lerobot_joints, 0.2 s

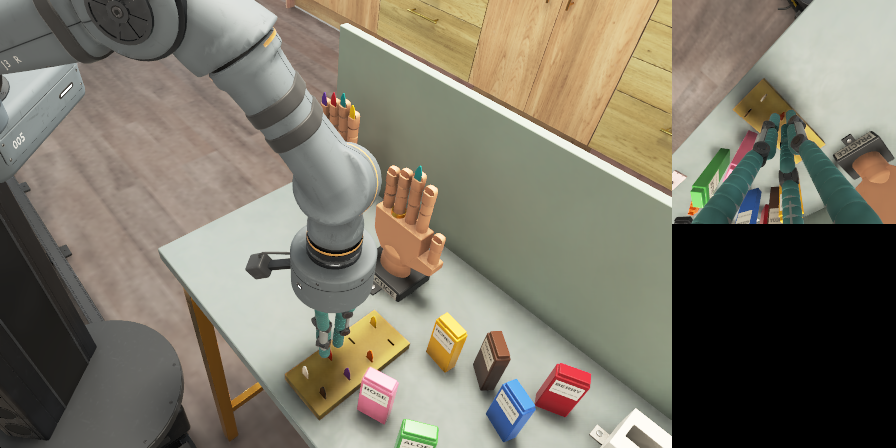R joints 46 -41 60 85 -10 41 -62, 597 -143 55, 0 1 -100, -73 68 0, 13. Torso joints 829. Base. Camera 625 -529 682, -5 70 -71, 99 11 4
{"j1.pos": 45.6, "j2.pos": -41.2, "j3.pos": 59.7, "j4.pos": 85.0, "j5.pos": -10.1, "j6.pos": 41.1, "j7.pos": -62.4, "grip.pos": 10, "t1.pos": 828.8, "forward.pos": 0.0, "left.pos": 0.0, "turn_left.pos": 0.0}

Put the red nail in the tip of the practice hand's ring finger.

{"j1.pos": 46.1, "j2.pos": -41.9, "j3.pos": 61.8, "j4.pos": 84.2, "j5.pos": -9.6, "j6.pos": 39.3, "j7.pos": -61.8, "grip.pos": 10, "t1.pos": 829.0, "forward.pos": 0.0, "left.pos": 0.0, "turn_left.pos": 0.0}
